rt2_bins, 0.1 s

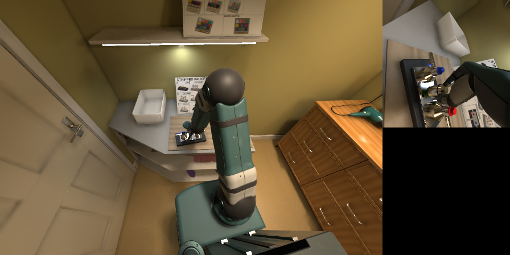R 534 51 106, 15 -27 -95, 88 48 1, 11, tips 15 28 124, 15 65 125, 7 43 72. Base. Head -12 52. Camera 14 158 821, 61 -13 -78, -21 -98 0

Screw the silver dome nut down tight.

0 128 127 128 151 135 96 255 128 127 129 128 129 129 128 128 127 128 128 128 128 128
